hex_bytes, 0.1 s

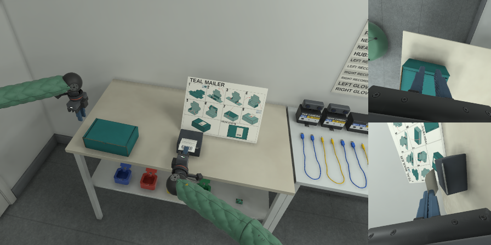R 54 961 830, 19 11 98, -3 99 -10, 0. L -469 949 1017, 0 100 0, 23 0 97, 22. Base. Camera 1891, 3 69 72, 100 -5 0

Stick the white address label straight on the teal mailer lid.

8057F47C2800800800FF5800800800800800800CC9800800800
